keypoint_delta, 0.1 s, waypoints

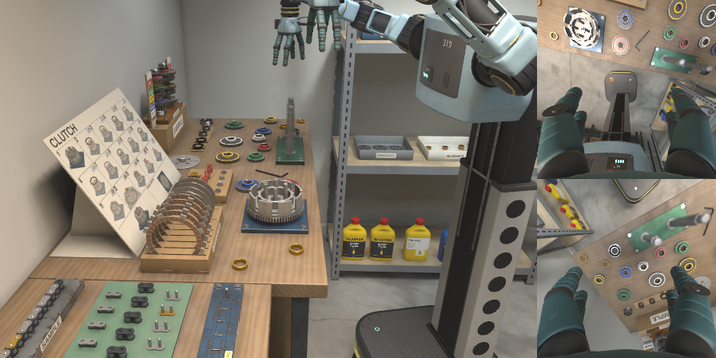R 68 279 1564, 0 100 0, -49 0 -87, 112, tips 19 -66 131, 19 66 131, -19 66 131, -19 -66 131. L 135 174 1196, 0 100 0, -16 0 99, 112, tips 19 66 131, 19 -66 131, -19 -66 131, -19 66 131. Base. Camera 561, 0 42 91, 100 0 0

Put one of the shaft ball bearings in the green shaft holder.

R497500500499500498500499497r500500500 L497502497500499500500499500 B519512474
